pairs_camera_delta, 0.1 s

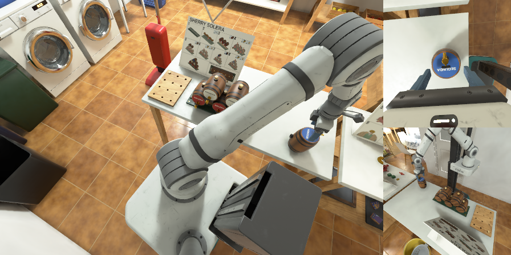R 544 14 760, 12 55 82, -44 77 -45, 83. Base. Head -55 61. Camera 833, 0 -49 -87

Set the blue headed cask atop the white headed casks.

position x=-13 y=-5 z=+6 rotation rx=-4.2 ry=+7.9 rz=-5.0 grip=+26 | base forward=+0 left=+0 turn_left=+0.0
